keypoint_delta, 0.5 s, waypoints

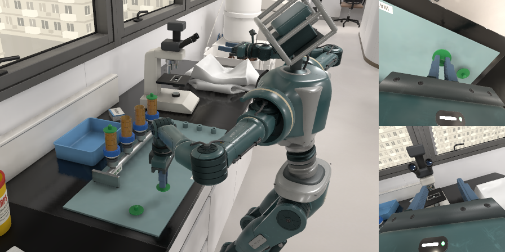R 187 470 1814, -86 1 51, 50 -1 86, 72. L -66 739 1033, 0 100 1, -22 1 -97, 13. Base. Camera 1662, 1 45 89, 100 -3 0

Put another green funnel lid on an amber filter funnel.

R500500500 L419377615503500511498500487 B500500500
